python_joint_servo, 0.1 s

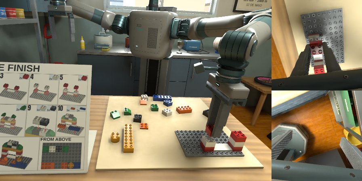R joints 127 63 -106 117 -68 98 -127, 484 -358 271, 0 0 -100, 0 -100 0, 128. L joints 103 52 -114 74 -78 80 -41, 682 478 89, -1 0 -100, -87 -49 1, 30. Torso joints 634. Base. Camera 1198 438 399, -83 -39 -39, -44 90 5
right.servo_j([2.208, 1.095, -1.852, 2.035, -1.188, 1.702, -2.217])
right.gripper.move(0.128)
left.servo_j([1.803, 0.901, -1.983, 1.284, -1.363, 1.395, -0.721])
left.gripper.move(0.030)
torso.move(0.634)
base.move(0.000, 0.000, 0.000)

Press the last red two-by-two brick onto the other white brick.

right.servo_j([2.209, 1.095, -1.852, 2.037, -1.188, 1.703, -2.216])
left.servo_j([1.784, 0.885, -1.982, 1.265, -1.369, 1.379, -0.722])
left.gripper.move(0.018)
